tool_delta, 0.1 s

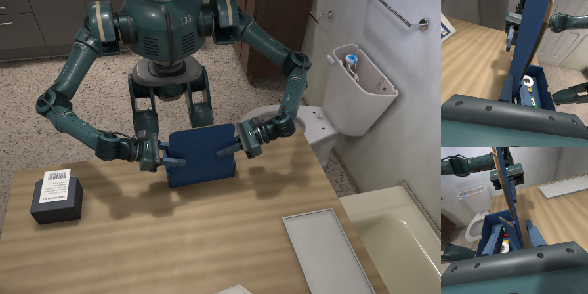R -89 771 632, 91 37 20, 21 0 -98, 46. L 29 776 659, -90 39 -19, -21 -1 98, 10. Base. Camera 924, 3 75 66, 100 -4 0

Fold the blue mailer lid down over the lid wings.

R500500500500500499460 L500501500500500500534
